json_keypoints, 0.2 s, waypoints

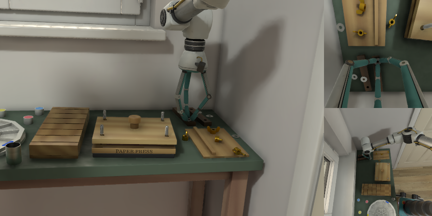R 600 -443 27, 0 0 -100, 29 96 1, 10, tips 0 -11 199, 10 5 200, -11 6 199. Base. Camera -451 -380 380, 95 2 -30, 4 -100 5
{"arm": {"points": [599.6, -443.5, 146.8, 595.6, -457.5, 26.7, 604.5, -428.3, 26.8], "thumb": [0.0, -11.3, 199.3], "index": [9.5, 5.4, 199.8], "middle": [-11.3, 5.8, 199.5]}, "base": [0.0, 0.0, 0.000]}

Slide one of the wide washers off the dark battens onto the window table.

{"arm": {"points": [583.5, -410.4, 150.9, 580.9, -419.0, 30.8, 586.7, -399.9, 31.0], "thumb": [0.0, -6.6, 197.8], "index": [2.1, 0.9, 197.2], "middle": [-4.7, 2.3, 196.9]}, "base": [0.1, 0.4, 0.000]}
